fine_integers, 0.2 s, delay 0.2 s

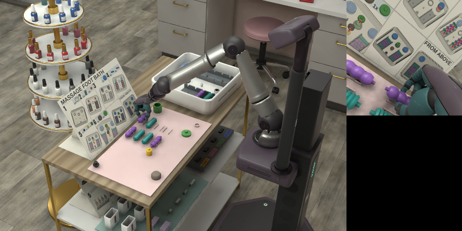R 641 129 42, 0 0 -100, 100 0 0, 11, tips 15 28 124, 16 63 125, 7 44 71, -10 40 62, -21 39 56. Base. Camera -449 1700 1474, 41 -69 -60, -86 -51 0
64113,12887,4168,-22153,-22222,25,1096,1525,2777,12405,1568,6339,12537,667,4406,7071,-993,4000,6241,-2097,3888,5626,0,0,0

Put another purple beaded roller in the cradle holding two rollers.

61810,6114,11216,-22244,-22143,36,0,1605,3811,12131,1692,5188,12184,670,4410,6665,-989,4050,5840,-2070,3965,5254,6,1,0
